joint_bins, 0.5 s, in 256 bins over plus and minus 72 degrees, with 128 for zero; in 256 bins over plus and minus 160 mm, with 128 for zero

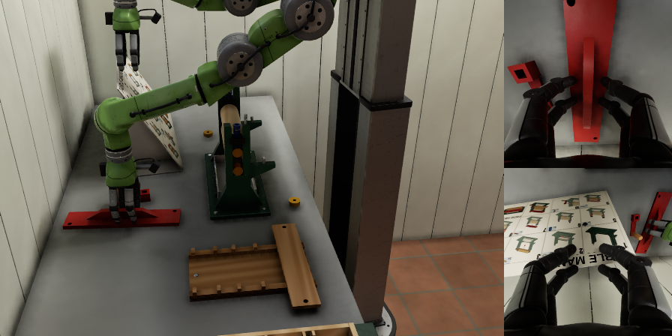R joints 1 -20 84 51 126 143 41, 500 -196 299, 6 4 -100, 12 99 4, 33, tips 19 -24 147, 18 24 147, -18 24 147, -18 -24 147. L joints -10 18 26 30 155 87 62, 551 117 27, 0 0 -100, 21 98 0, 34, tips 19 25 146, 18 -25 146, -18 -25 147, -18 25 147. Torso joints 833. Base. Camera 512 1268 763, -20 -85 -49, -97 24 -1

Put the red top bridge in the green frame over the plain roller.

128 128 128 128 128 128 128 67 128 128 128 128 128 128 128 128 128 128 128 128 128 128 128 128 128 128 128 42 128 122 128 128 134 128 128 135 128 128 121 128 128 128 128 128
